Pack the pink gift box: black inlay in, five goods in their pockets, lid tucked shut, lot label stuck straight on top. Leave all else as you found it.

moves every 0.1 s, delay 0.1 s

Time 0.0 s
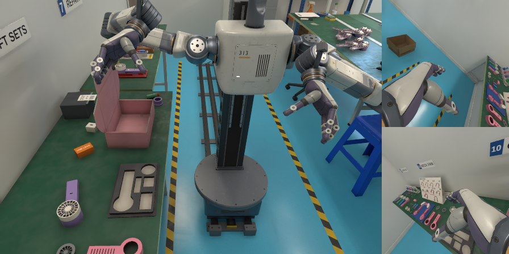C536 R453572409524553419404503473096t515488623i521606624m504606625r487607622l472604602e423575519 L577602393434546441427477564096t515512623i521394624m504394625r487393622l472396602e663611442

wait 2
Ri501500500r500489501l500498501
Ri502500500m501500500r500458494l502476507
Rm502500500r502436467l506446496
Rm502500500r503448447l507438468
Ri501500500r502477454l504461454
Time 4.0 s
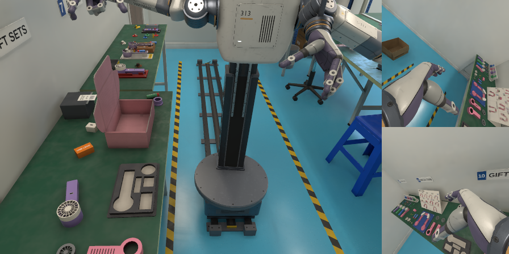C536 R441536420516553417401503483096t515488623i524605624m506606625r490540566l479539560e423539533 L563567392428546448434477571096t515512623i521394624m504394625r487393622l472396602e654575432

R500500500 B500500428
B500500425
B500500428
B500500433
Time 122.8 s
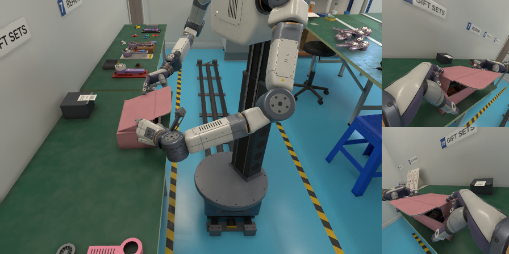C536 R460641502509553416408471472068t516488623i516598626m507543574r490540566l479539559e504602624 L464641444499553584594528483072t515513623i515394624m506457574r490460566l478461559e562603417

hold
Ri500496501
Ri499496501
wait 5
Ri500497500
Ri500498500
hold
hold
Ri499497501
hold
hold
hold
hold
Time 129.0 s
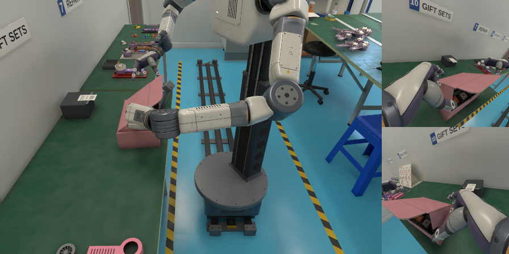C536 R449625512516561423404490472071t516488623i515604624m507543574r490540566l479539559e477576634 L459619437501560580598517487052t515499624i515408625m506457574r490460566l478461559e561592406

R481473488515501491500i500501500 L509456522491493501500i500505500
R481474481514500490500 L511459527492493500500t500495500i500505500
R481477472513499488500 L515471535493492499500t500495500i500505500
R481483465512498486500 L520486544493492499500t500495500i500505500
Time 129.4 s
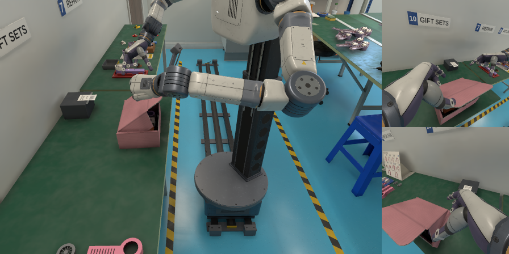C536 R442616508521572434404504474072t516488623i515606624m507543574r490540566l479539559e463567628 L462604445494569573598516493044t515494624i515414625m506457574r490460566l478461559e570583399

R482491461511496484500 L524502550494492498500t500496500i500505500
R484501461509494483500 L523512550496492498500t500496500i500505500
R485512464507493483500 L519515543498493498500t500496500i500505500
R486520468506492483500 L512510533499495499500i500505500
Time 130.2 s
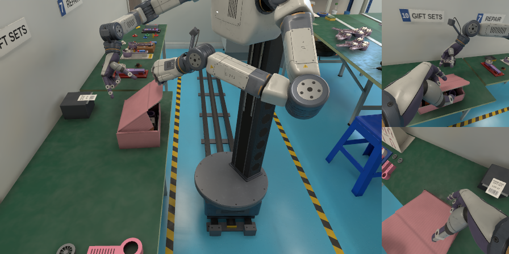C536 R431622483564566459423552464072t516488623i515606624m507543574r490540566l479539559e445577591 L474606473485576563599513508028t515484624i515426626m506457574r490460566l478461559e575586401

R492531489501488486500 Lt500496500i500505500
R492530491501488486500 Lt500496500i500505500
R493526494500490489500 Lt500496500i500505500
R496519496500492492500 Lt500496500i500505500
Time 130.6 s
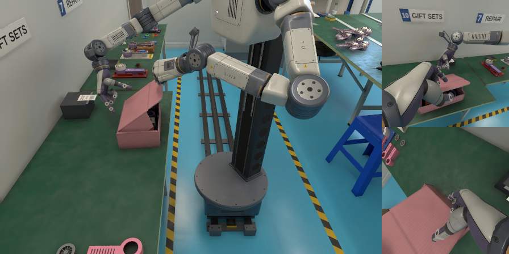C536 R428634478582550473443568453072t516488623i515606624m507543574r490540566l479539559e444582574 L474606473485576563599512508021t515479624i516431626m506457574r490460566l478461559e575586400

R498511498500495496500 L501500500t500496500i500506500
R499504499500498498500 Lt500496500i500506500
Lt500495500i500506500
Lt499495500i500506500
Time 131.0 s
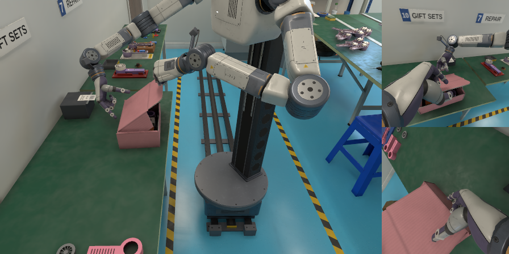C536 R428639477588543480453572449072t516488623i515606624m507543574r490540566l479539559e445584565 L474606473485576563599512508012t516474624i516439626m506457574r490460566l478461559e575586400

Lt499495500
Lt499495500
Lt500495500
Lt500495500
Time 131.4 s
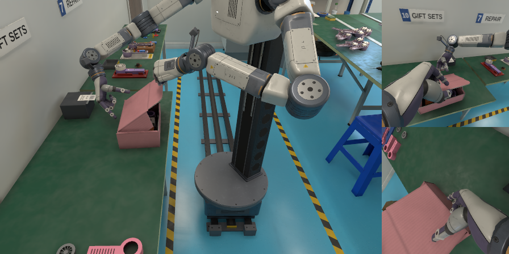C536 R427639477588543480453572449072t516488623i515606624m507543574r490540566l479539559e445584565 L474606473485576563599512508003t515468624i516443626m506457574r490460566l478461559e575586400

R502501501500500501500 L499501500t500495500
R506503501500500504500 L497504500500500499500t501497499i501504499
R509505501500500506500 L495508500500500498500t500499500i500501500
R510506501500500506500e500500514 L494512500t500499500
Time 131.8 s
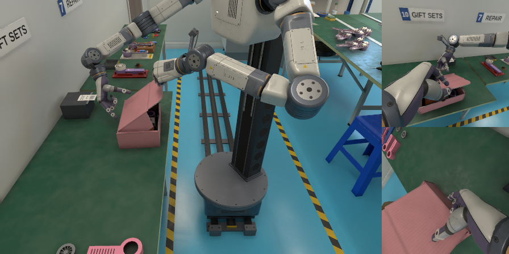C536 R429640477586546480450570449072t516488623i515606624m507543574r490540566l479539559e445584567 L473607473486576563599511508000t515463624i516445625m506457574r490460566l478461559e574586401

R510505501499500505500 L494514500
R508503501 L497514500i500499500
R506501501 L503517500500500502500
L512526501500500506500
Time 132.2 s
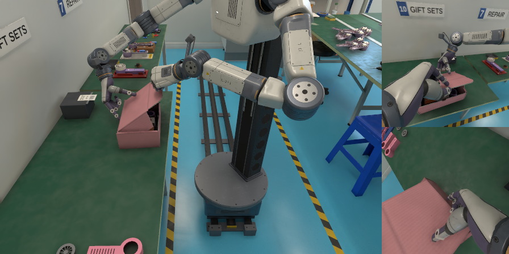C536 R432642478583551479446567448072t516488623i515606624m507543574r490540566l479539559e446585572 L471612473486576563599511508000t515463624i516444626m506457574r490460566l478461559e573588402

L520533501499500511500
L522537501499500513500
L518538501499500514500
L514539501499500513500t500499500
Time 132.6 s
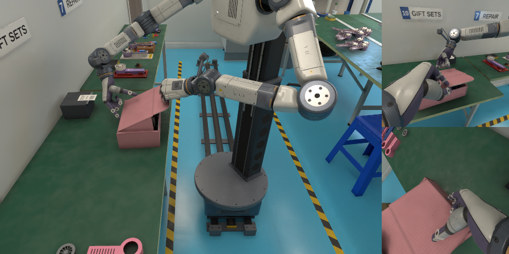C536 R433641478583551479446567448072t516488623i515606624m507543574r490540566l479539559e446585572 L478625473475574563596526508000t515463625i516443626m506457574r490460566l478461559e584591405

L512540501499500513500
L509541501499500513500
L505540500499500514500
L501535500499499514500t500498499
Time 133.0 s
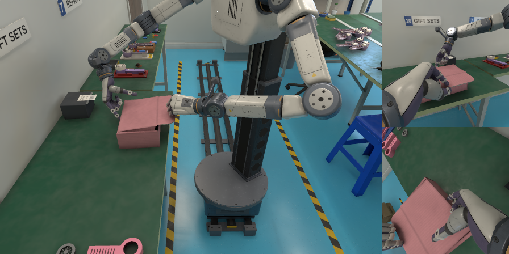C536 R433641478583551479446567448072t516488623i515606624m507543574r490540566l479539559e446585572 L482642474462569562590543507000t515464625i516444626m506457574r490460566l478461559e592595409

L498530500499499514500
L494525500499500513500t500497499
L491522500498500512500t500497499
L489518499499500509500t500499500
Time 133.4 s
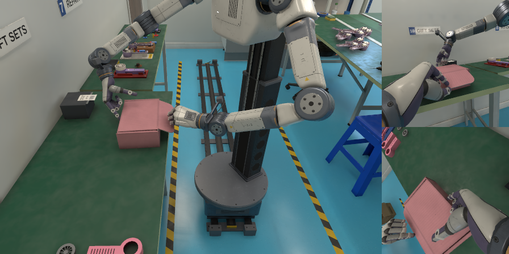C536 R433641478583551479446567448072t516488623i515606624m507543574r490540566l479539559e446585572 L481652473448561561579561507000t515462624i516444626m506457574r490460566l478461559e589600413

L489514500499500506500
L490510500499500504500t500501500i499501499
L493507500499500503500t500501500
L500503499499500504500
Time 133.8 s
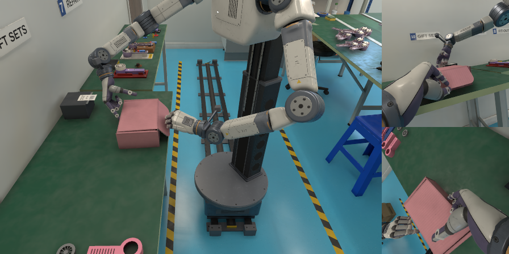C536 R433641478583551479446566448072t516488623i515607623m507543574r490540566l479539559e446585572 L478656473443555560572569506000t515462624i516444625m506457574r490460566l478461559e584604417

Ri500498501 L507499499499499505500i499500500
Ri500497501 L511493500499499508500
L512490500500500509500
L507493500500500506500i499500500
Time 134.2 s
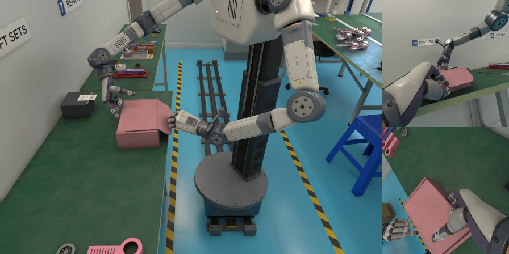C536 R433642478583551479446566448072t516488623i515606624m507543574r490540566l479539559e446585572 L480655474438552559567574505000t515462624i516444625m506457574r490460566l478461559e587605418

L502497500
hold
hold
hold
hold
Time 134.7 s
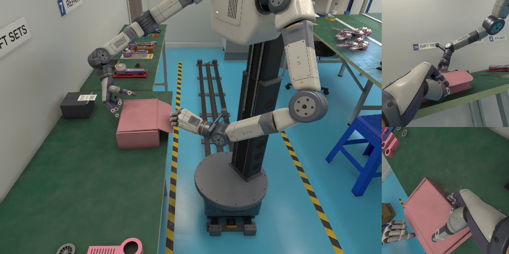C536 R432641478583551479446566448071t516488623i515605624m507543574r490540566l479539559e446585572 L482653474435548559563578505000t515462624i516444625m506457574r490460566l478461559e588604418

Li499500501
L499499500
hold
Li499500500
hold
Li499499499
hold
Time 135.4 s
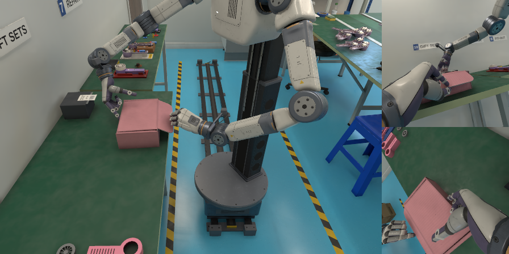C536 R432641478583551479446566448071t516488623i515605624m507543574r490540566l479539559e446585572 L482653474435548559563578505000t515462624i516444626m506457574r490460566l478461559e588604418

L497498499500500501500
L494494499500500502500
L492488500499499502500
L492483500497496501500t500498500i500501500
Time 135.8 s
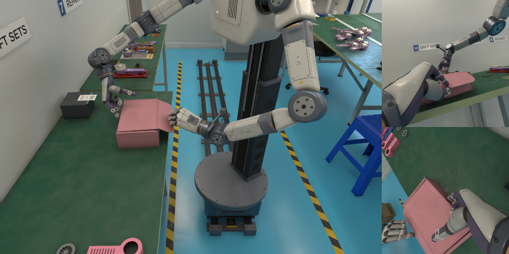C536 R433641478583551479446566448071t516488623i515605624m507543574r490540566l479539559e446585572 L480652473435547559562579505000t515464625i516444625m506457574r490460566l478461559e587604418

L491480501495494501500t500491497i501505498m500500499r500500499l500500499
Ri500499500 L491479501494492502500t501486495i502510496m500500497r500500497l501500497
L490478502493490502500t501484495i502510496
L489479503491488503500t500484495i501510496m500500497r500500497
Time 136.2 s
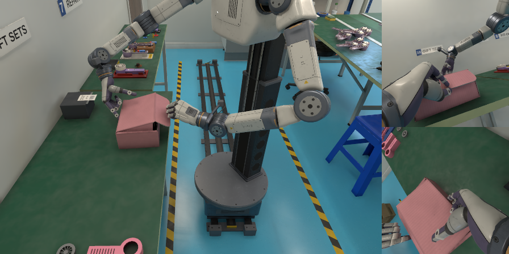C536 R432641478583552479446566448072t516488623i515607623m507543574r490540566l479539559e446585572 L477644473429550550560580505000t516464624i517448624m506456572r490460564l479461558e592605420

L487483502490486503500t500492498i500501500m500500497r500500497l500500498
L485488502490486503500t499494498m501500497l500500498
L484496501491487501500t499493498i500501500m500500497r500499498l500499498
Ri500497501 L483503500492489500500t500492497i501503499
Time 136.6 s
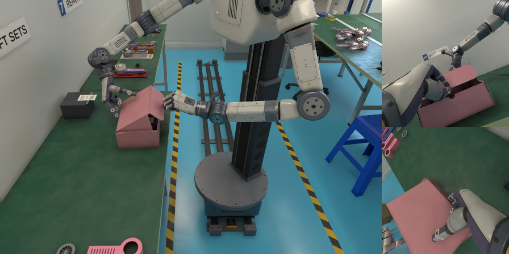C536 R432641478583552479446566448072t516488623i515606623m507543574r490540566l479539559e446585572 L473638473421552532556582505000t516462624i517450623m506456569r490460561l479460555e599612434

L484506500494491499500t500491497i500504499m500500498r500499498l500499499
L485506500496493498500t500490497i501505498m500499498r500499498l500499498
L489504500497495498500m500500497r500499497
Lt500501500i499493502m501500500r499500500l501500500
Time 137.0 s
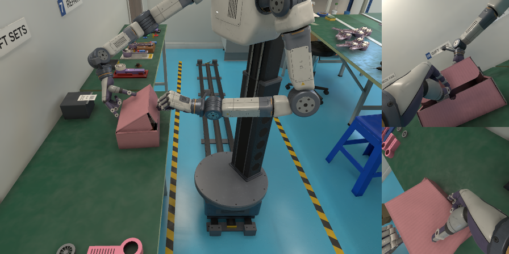C536 R432641478583552479446566448072t515488623i515606623m507543574r490540566l479539559e446585572 L466639473419556516557582505000t515461624i517451623m506456566r490458559l478459553e599618450

Lm500501505r500500505l500501504
Ri501497501 Lt500501500
Li499494502r500500504l500501503
R503501500501500501500i501498500 L498502499500500499500i499493503m500500502r500500502l500500502
